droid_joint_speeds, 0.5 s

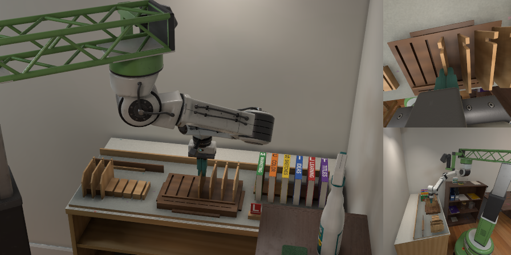R joints 15 71 -120 115 59 -72 56, 661 262 113, 0 0 -100, 80 -60 0, 5. Torso joints 590. Base. Camera -151 -1291 1260, 39 79 -48, 89 -45 0

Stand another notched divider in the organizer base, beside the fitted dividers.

[0.00, 0.00, 0.00, 0.00, 0.00, 0.00, 0.00, 0.79, 0.000, 0.000, 0.000, 0.000]
